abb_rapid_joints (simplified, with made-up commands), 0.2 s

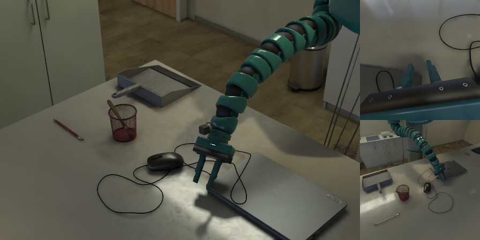R joints -69 35 11 -8 16 -9 152, 588 543 44, 33 66 -67, 89 -45 0, 34. Torso joints 813. Camera 612 1839 1136, 3 -83 -56, -100 -2 -1
MoveAbsJ [-68.9,35.2,10.8,-7.8,15.6,-9.4,152.0], v10, fine, tool0;
g_MoveTo 34.0;
Set_torso [813.3];

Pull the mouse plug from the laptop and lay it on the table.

MoveAbsJ [-72.6,33.2,13.1,-4.8,16.2,-11.5,152.4], v80, fine, tool0;
Set_torso [815.7];
